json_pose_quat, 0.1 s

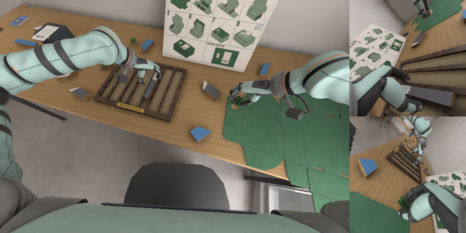R 420 -209 877, 0 1 -100, 54 84 1, 17, tips 13 25 104, 20 55 105, 6 55 105. L 527 124 855, 0 1 -100, -55 84 1, 56, tips 13 -5 104, 20 -74 105, 5 -74 105. Base. Camera 191 3 1239, 41 3 -91, 5 -100 -1
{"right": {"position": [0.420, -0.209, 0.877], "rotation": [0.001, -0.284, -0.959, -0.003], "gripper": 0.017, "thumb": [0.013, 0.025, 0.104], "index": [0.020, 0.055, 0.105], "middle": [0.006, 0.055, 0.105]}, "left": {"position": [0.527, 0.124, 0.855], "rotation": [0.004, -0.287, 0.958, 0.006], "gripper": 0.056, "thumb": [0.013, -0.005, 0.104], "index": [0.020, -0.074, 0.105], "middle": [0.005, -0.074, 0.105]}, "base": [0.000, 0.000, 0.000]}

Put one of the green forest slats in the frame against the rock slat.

{"right": {"position": [0.422, -0.163, 0.877], "rotation": [-0.001, -0.263, -0.965, -0.009], "gripper": 0.002, "thumb": [0.014, 0.040, 0.099], "index": [0.019, 0.047, 0.103], "middle": [0.006, 0.048, 0.102]}, "left": {"rotation": [0.001, -0.459, 0.889, 0.002], "gripper": 0.057, "thumb": [0.012, -0.005, 0.104]}}
